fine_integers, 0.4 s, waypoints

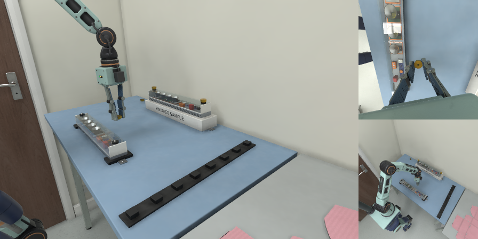R 496 -32 95, 0 -1 -100, 96 29 0, 24. Base. Camera 201 -825 355, 56 75 -34, 79 -61 -4
49647,-3245,9480,18642,25227,-42,2383,0,0,0

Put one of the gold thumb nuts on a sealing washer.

45371,8474,10821,12791,28718,37,1443,5,-16,0
